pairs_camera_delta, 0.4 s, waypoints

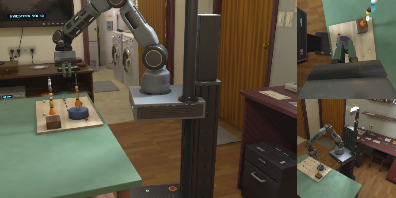R -372 -119 1405, 22 90 -38, -94 10 -32, 12. Base. Camera 516, 0 -96 -29

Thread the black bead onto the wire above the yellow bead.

position x=+38 y=-22 z=-25 rotation rx=-0.4 ry=+0.0 rz=+0.1 grip=-3 | base forward=+0 left=+0 turn_left=+0.0
